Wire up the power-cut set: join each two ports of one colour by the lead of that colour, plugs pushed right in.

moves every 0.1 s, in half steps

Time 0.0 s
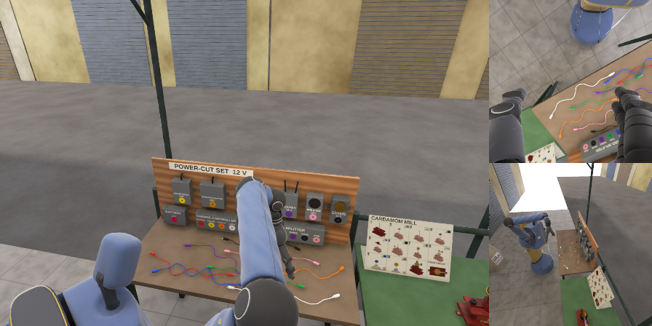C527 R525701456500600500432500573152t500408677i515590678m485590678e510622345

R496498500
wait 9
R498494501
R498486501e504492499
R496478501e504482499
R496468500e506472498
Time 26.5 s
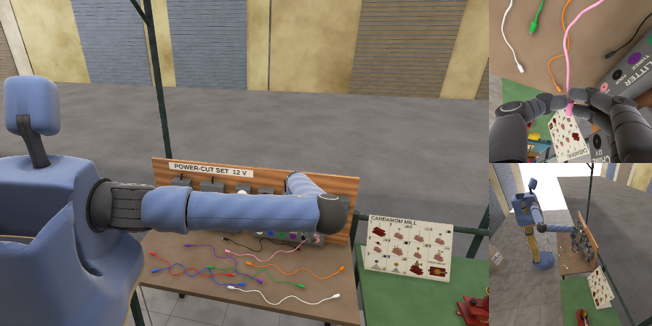C527 R582744536542590509478501598002t500485659i515506660m485513661e560630430

R473416485506446478500
R473414485511448478500
R471410486515448477500e489436386
R470406488518448476500
R468404491521450477500
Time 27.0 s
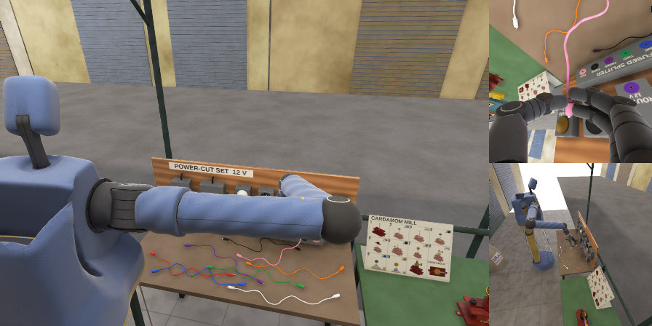C527 R575720534549577541435501576002t500485659i515506660m485513661e558614402

R470402490525450477500
R474398493530452479500e452434368
R475394493533454480500
R479388491536456483500
R487384488537456485500e445464395
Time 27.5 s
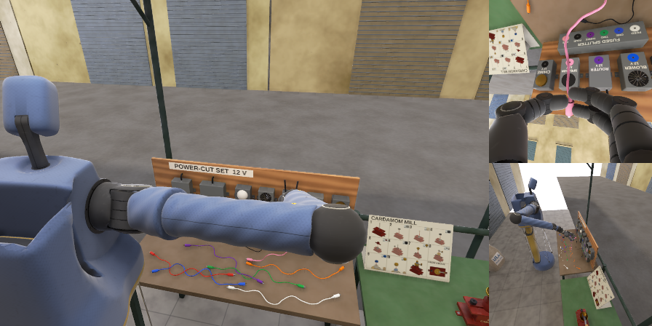C527 R568692533537553576410501544002t500485659i515506660m485513661e546597371

R497382482538458487500e446478403
R507384474537462490500e450488417
R518390465532468494500e453494424
R529400458526474496500
R540416450523482497500
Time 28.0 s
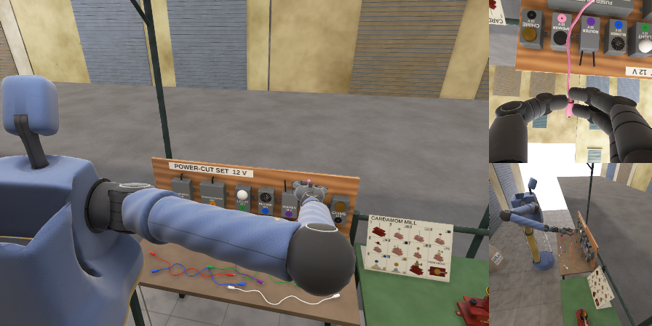C527 R572663525516527595401501516002t500485659i515506660m485513661e532592349

R548432442516490498500
R556456441
R556476445503502501500
R535492464
Rt500508496m500492496
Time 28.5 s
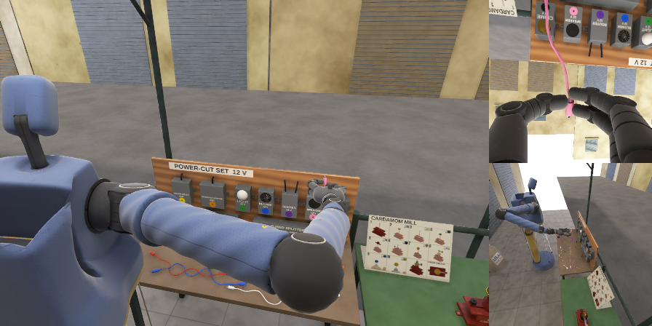C527 R584655512514522596401500515002t500485659i515505660m485513661e524590340

Rt500507496i500494497
Ri500495497m500493496
hold
hold
hold
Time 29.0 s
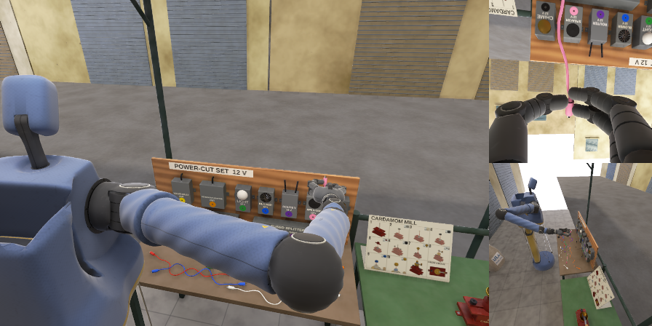C527 R584655512515522596401500515002t500485659i515505660m485513661e524590340

R499498503
hold
hold
hold
R517514484492506501500
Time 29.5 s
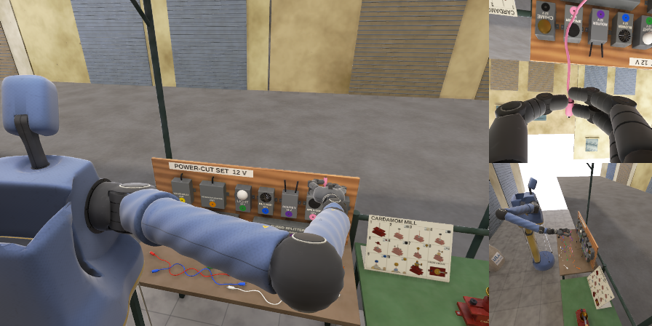C527 R584656512515522596401500515002t500485659i515505660m485513661e524590340

R539534469486510501500
R543554468479512502500
R535572480474514506500
R525592497471514507500i500494497m500492496e531488546
R515606511466512507500t500508496e544496562
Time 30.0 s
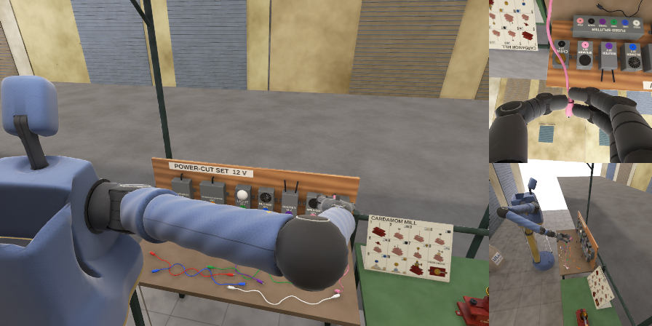C527 R595676506524544587404500526002t500485659i515505660m485513661e527584345

R505616524462508509500t500509495i500493496m500491495
R498620533461504511500
R494622539461502511500
R491622542461500511500
R491622542461500511500e566548611
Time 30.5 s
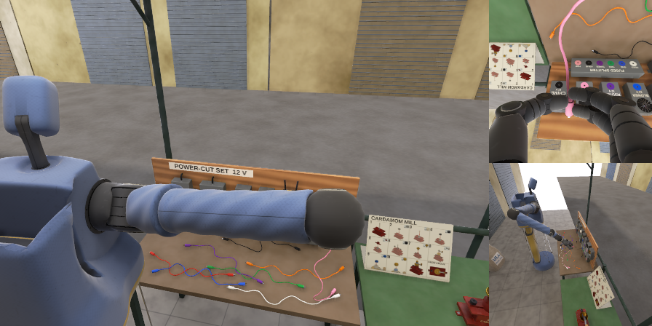C527 R595710515519572566404500528002t500485659i515505660m485513661e542586369

R490624540461500511500e563562615
R490624539463502510500e558578613
R490622539464502508500
R490620540466500507500
R493616542469500508500
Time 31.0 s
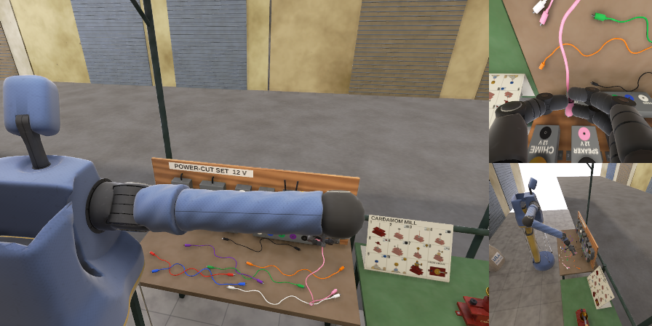C527 R593745526511591540404500528002t500485659i515505660m485513661e556606399

R494610543471502507500
R495602543473502507500
R498590544476502505500
R499578546483500505500
R501566547484500504500
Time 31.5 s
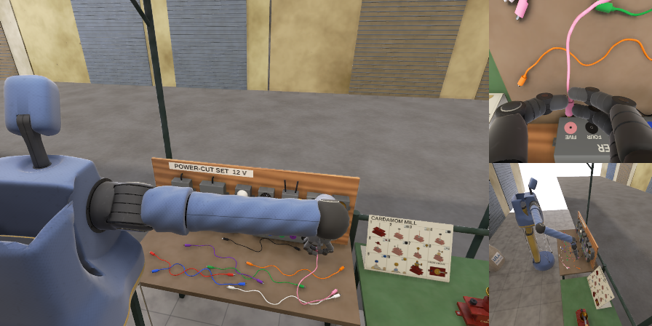C527 R593770536505598521404499529002t500485659i515505660m485513661e560632426

R504556548487500501500t500508496m500492496
R504544548491502499500t500509495m500491495
R505532545494502500500
R505520539496500500500t500508496m500492496
R504512533t500507496i500495497
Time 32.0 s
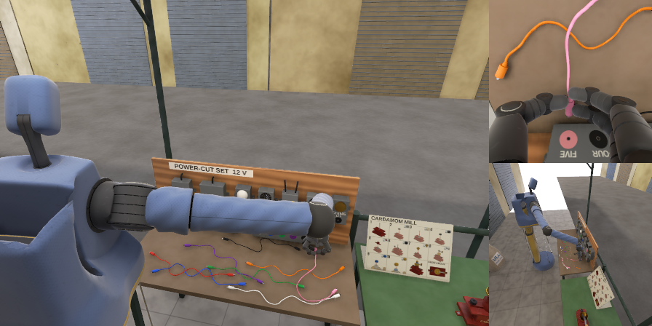C527 R595783549503599513404499530002t500485659i515505660m485513661e557647445

R503506525499500498500m500493496
R504502520
R501500514
R502498510
hold
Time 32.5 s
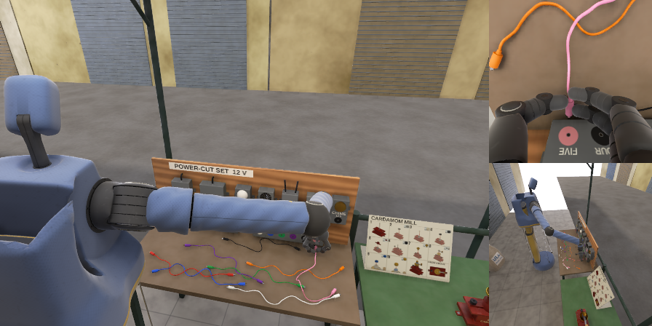C527 R596785554503599513405499530002t500485659i515505660m485513661e556651451

hold
hold
hold
hold
R498496494
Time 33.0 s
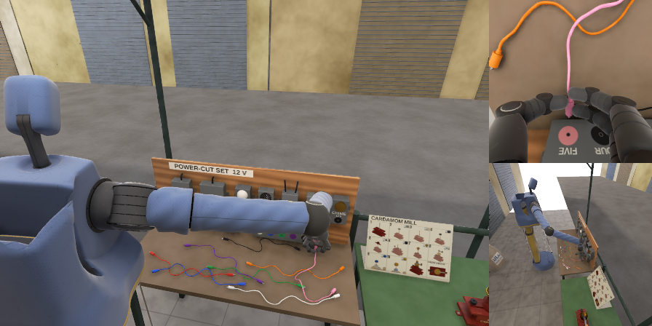C527 R596785554504599513405500530002t500485659i515505660m485513661e556651451

hold
hold
hold
hold
R498494501
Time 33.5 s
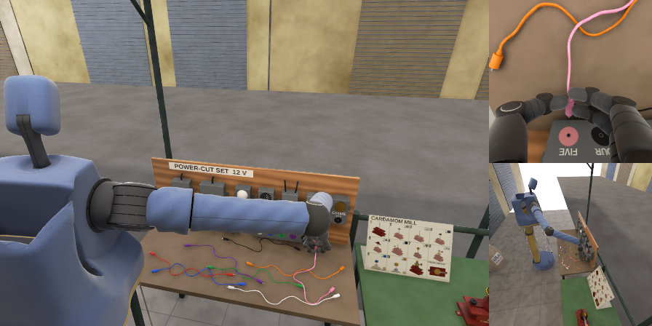C527 R596785554504599513405500530002t500485659i515505660m485513661e556651451

R500494504500498500500
R500494506
R501494508500498500500
R503492507
R503492507502496499500
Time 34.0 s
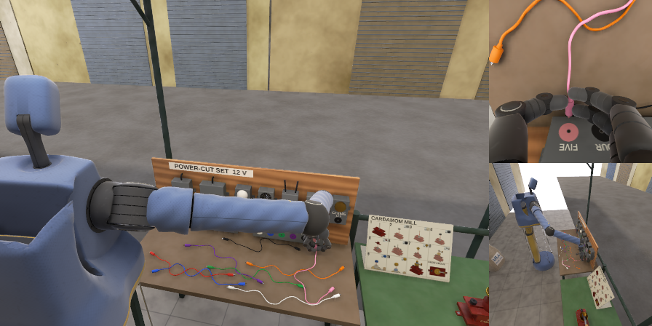C527 R597784556503599513404499528002t500485659i515505660m485513661e555651453

R501494508
R501494508
R501492508499496498500
R503492507e494502522
R501494508502498499500
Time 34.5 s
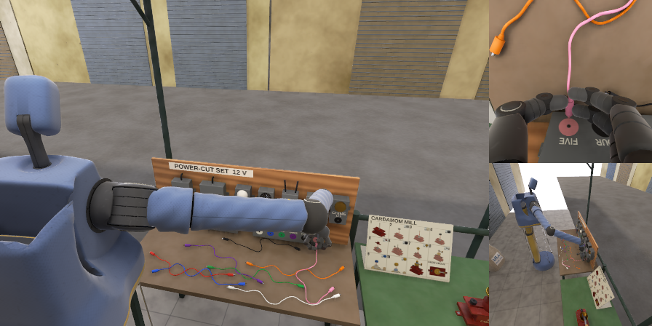C527 R598783559503599514403500525002t500485659i515505660m485513661e555651455

R502492510502498499500
R501494508
R500494511500498500500
R500496511
R499496509
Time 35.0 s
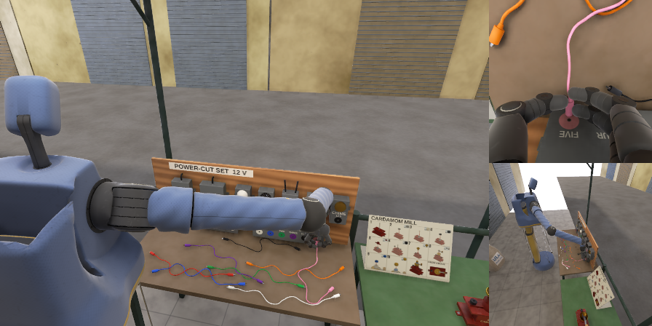C527 R599783562503599514403500524002t500485659i515505660m485513661e554652459

R499496509
R501494508
R501496508
R499496509
R497496510
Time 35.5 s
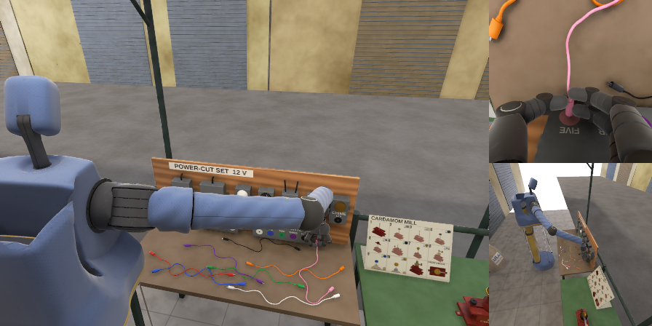C527 R599783564503599514403500524002t500485659i515505660m485514661e553653461

R497496497i500494497m500492496
Rt500508496m500491496
hold
Ri500494496
hold
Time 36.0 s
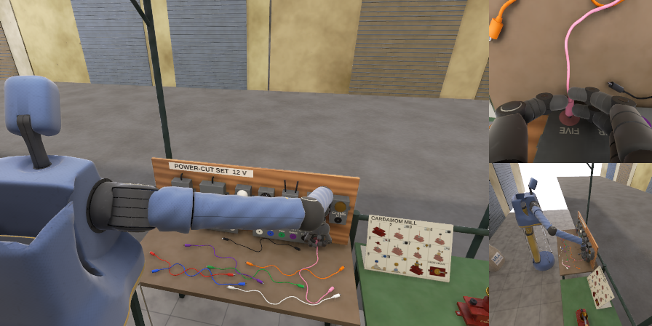C527 R599783564503599514403500524002t500485659i515505660m485513661e553653461

hold
Rt500507496i500495497m500493496
R497494499m500492496
R498494501t500508496i500494497
hold
R497494503502500499500t500509495i500493496m500490495
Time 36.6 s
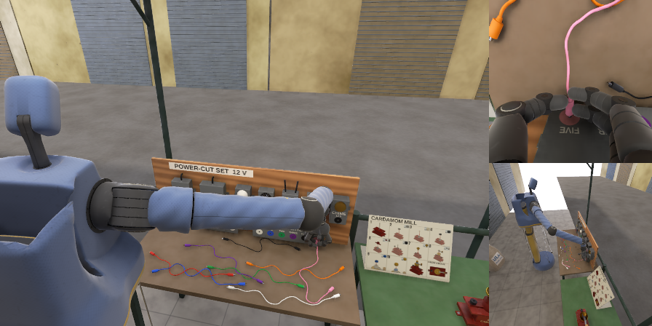C527 R599783564503599514403500524002t500485659i515505661m485513661e553653461

Rt500511494i500492495
R500496504t500513493i500491494m500488494
R501496508t500514492i500490494m500487493
R500496511t500515491i500488493m500485492
R501496513t500516490i500488492m500484491
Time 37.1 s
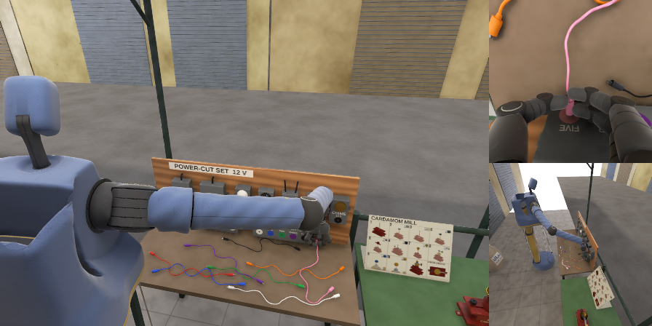C527 R600783565503599514403500523001t500485659i515504660m485514661e553653462

R501496514
R501496514
R501494514
R503494518
R504494522
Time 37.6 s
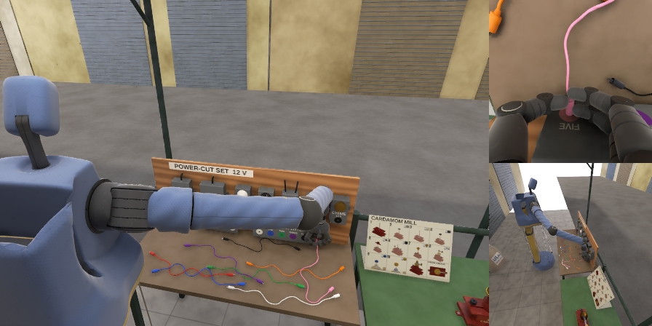C527 R600783566503599514403500523001t500485659i515504660m485514661e552654464

R497496499
hold
hold
hold
R497494503
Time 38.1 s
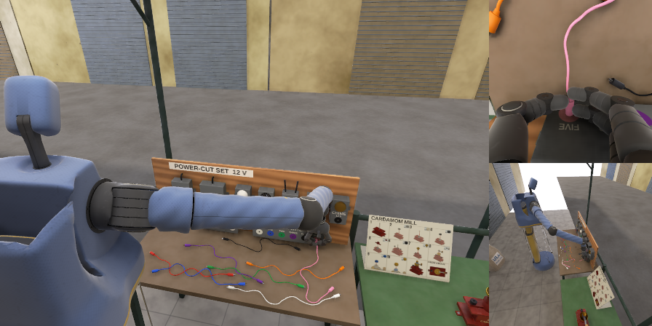C527 R600783566503599515403500524001t500485659i515504660m485514661e553654463

hold
hold
R501496502
R503498501t500514491i500490493m500486493
Rt500506496i500501497m500494496
R501498502500500500500t500496499i500511499m500503498
